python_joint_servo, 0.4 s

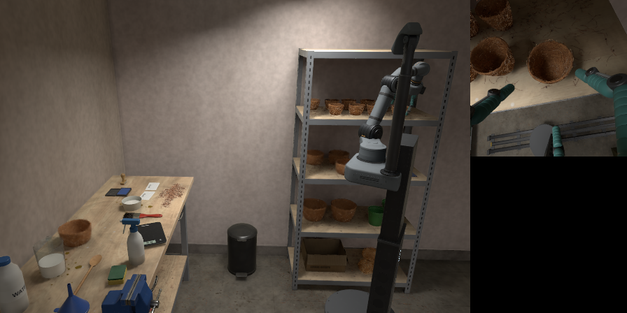R joints 72 50 16 65 -4 101 57, 7 -568 572, 26 -45 -85, -53 -81 26, 128. Torso joints 988. Base. Camera -254 1890 1006, 50 -80 -33, -85 -53 0
arm.servo_j([1.254, 0.874, 0.278, 1.130, -0.070, 1.766, 0.997])
arm.gripper.move(0.128)
torso.move(0.988)
base.move(0.000, 0.000, 0.000)

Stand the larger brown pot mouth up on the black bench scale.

arm.servo_j([1.290, 1.082, 0.049, 1.449, -0.059, 1.829, 0.711])
